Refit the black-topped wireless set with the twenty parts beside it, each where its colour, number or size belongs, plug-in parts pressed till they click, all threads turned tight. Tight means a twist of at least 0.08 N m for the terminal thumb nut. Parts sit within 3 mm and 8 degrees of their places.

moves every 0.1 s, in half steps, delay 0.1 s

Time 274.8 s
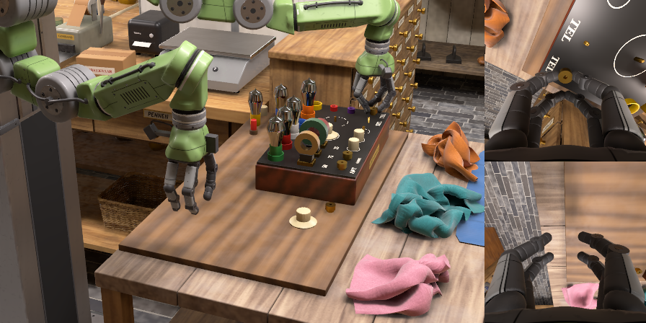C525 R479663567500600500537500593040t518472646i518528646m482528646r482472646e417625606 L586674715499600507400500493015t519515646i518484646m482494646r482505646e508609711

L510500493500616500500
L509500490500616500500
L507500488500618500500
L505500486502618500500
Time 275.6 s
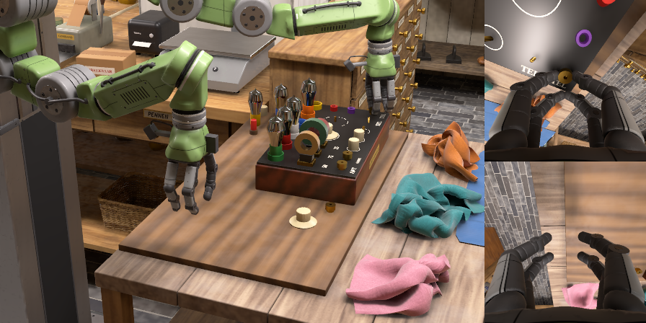C525 R479663567500600500537500593040t518472646i518528646m482528646r482472646e417625606 L590674710508600499512500599015t519515646i518484646m482494646r482505646e508613711

L487500485500618500500
L485500487500616500500
L483500489500616500500
L480500493500616500500
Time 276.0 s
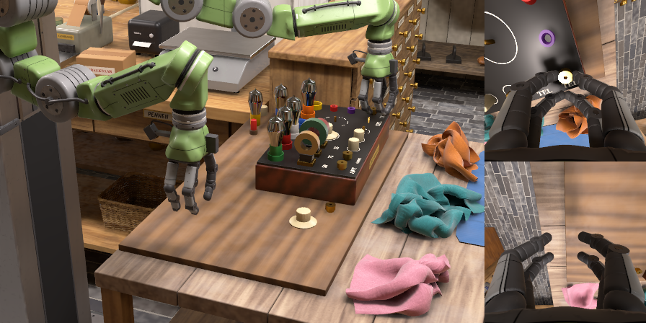C525 R479663567500600500537500593040t518472646i518528646m482528646r482472646e417625606 L589674707505600494582500558015t519515646i518484646m482494646r482505646e508614711

L478500497500616500500
L480500499500614500500
L482500501500598500500
L484498503500576500500
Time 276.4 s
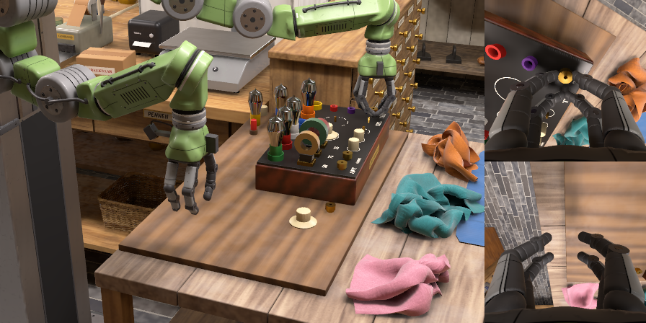C525 R479663567500600500537500593040t518472646i518528646m482528646r482472646e417625606 L585674706500600493599500489015t519515646i518484646m482494646r482505646e508614711

L490500501500544500500
L494500502
L496498500500502500500
hold
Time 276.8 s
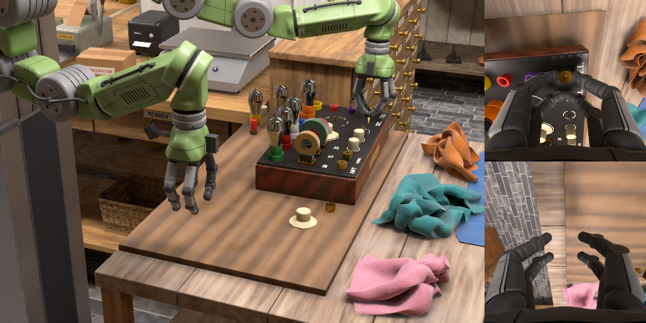C525 R479663567500600500537500593040t518472646i518528646m482528646r482472646e417625606 L584674707497600493589500455015t519516646i518484646m482494646r482505646e508614711

L496500500t500492497i500510496m500510495r500490495
Lt500497499i500504499m500504499r500496499
Lt500501500i500499500m500499500r500501500
Lt500502500i500499500m500499500r500501500
Lt500502500i500498500m500498500r500502500
Lt500502500i500498500m500498500r500502500
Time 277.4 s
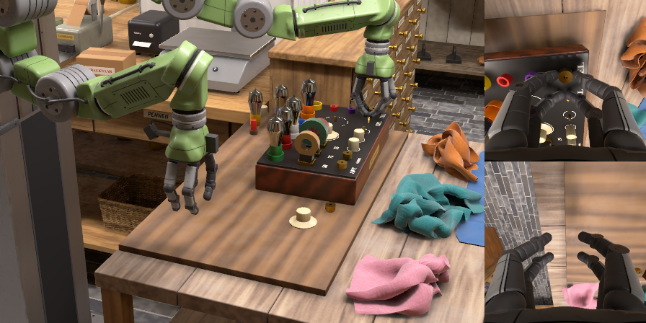C525 R479663567500600500537500593040t518472646i518528646m482528646r482472646e417625606 L584675707497600493589500455020t519518646i518482646m482492646r482507646e508614711

Lt500505500i500495500m500493500r500507500
L496496500t500507500i500493500m500486500r500515500
Lt500505500i500495500m500487500
Lt500501500i500498500m500490500
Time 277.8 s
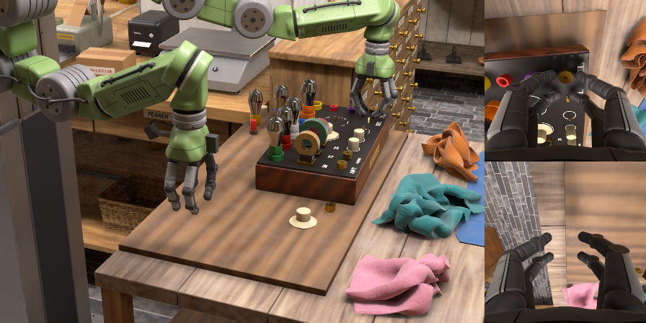C525 R479663567500600500537500593040t518472646i518528646m482528646r482472646e417625606 L584675707497600493589500455030t519524646i518477646m482484646r482516646e508614711

L496496500500496500500
L500494498500474500500r500502500
L504490498502446500500
L508492498502418500500
